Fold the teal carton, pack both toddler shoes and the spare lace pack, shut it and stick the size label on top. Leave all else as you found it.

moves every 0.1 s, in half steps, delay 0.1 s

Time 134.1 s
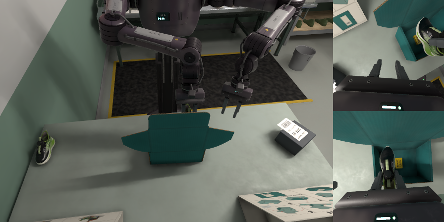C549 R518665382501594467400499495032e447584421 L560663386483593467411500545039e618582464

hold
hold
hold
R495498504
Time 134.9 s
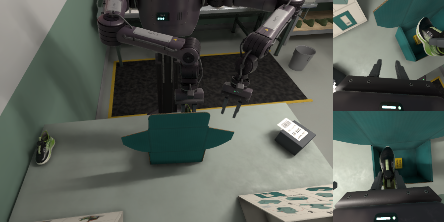C549 R518666382502594467400500495032e446584421 L560663386483593467411500545039e619582464

R498498503
R498502499
R497506490502500501500
R498516483504500501500
R499528479506500499500
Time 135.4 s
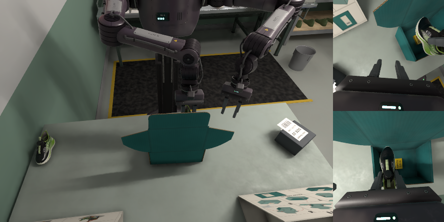C549 R518666381501595468400499495032e447585421 L560663386483593467411500545039e619582464

R499542484506500499500
R499558494
R497568500503500500500
R498572503
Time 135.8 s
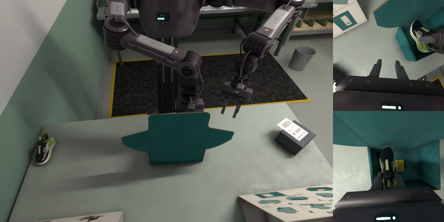C549 R518676377501596472400500495032e450590421 L560663386483593467411500545039e618582464

R498568503503500500500
R496562505e524526508
R498550503e521522509
R496536502
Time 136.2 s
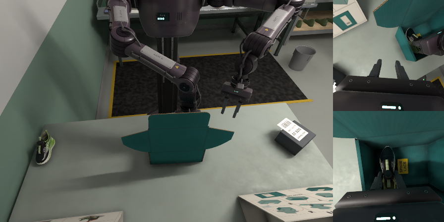C549 R518692378501597474400499495032e454598423 L560663386483593467411500545039e619582464

R498526503
R498516503
R498508503500500500520
R498502503
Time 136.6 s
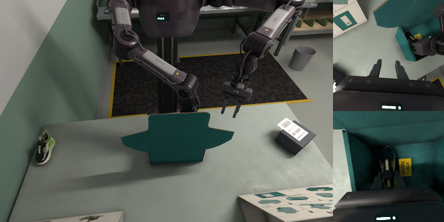C549 R518699377501597474400500495032e455601424 L560663386483593467411500545039e619581464

hold
hold
hold
hold
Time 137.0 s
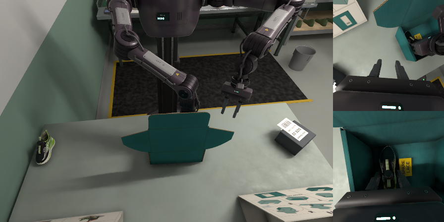C549 R518700377501597474400500495052e455602425 L560663386483593467411500545039e619581464

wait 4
R496498502
hold
hold
hold
